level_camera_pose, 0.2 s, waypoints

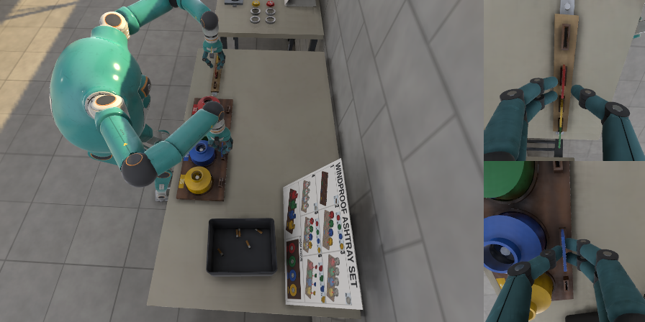R -91 909 546, 5 100 0, 100 -5 -6, 0, tips 0 -9 145, 12 7 146, -12 7 146. L -145 911 1032, -1 100 0, -100 -1 5, 18, tips 0 18 145, 12 -17 147, -12 -17 146. Base. Camera 992, -1 88 47, 100 1 0
R477727387505600500600495494000t500500500i500500500m500500500 L464728508499600500400499505018t500500500i500500500m500500500 B500500500

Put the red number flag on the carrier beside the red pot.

R477729387505600500600495493000t500514493i500489494m500489494 L464732508499600500400499505010t500495500i500505500m500505500
